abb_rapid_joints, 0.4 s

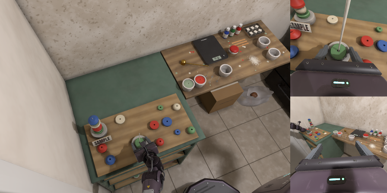R joints 57 128 -111 109 36 56 -101, 313 -479 1127, 79 58 -22, 60 -80 2, 110. L joints 34 72 -75 104 3 -32 -95, 550 338 905, 77 2 -63, 2 -100 0, 70. Torso joints 826. Base. Camera 245 452 2033, 42 -20 -88, -42 -91 0
T_ROB_R: MoveAbsJ [56.9,127.6,-111.1,109.0,36.0,56.2,-101.5], vmax, fine, tool0;
T_ROB_R: g_MoveTo 110.0;
T_ROB_L: MoveAbsJ [33.9,71.7,-74.7,103.6,2.7,-32.0,-95.4], vmax, fine, tool0;
T_ROB_L: g_MoveTo 70.1;
Set_torso [825.8];
Set_base [0.0,0.0,0.0];

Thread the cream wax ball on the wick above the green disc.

T_ROB_L: MoveAbsJ [33.5,72.9,-74.8,105.3,3.1,-32.6,-95.3], vmax, fine, tool0;
T_ROB_L: g_MoveTo 77.5;
Set_base [0.0,0.1,0.0];
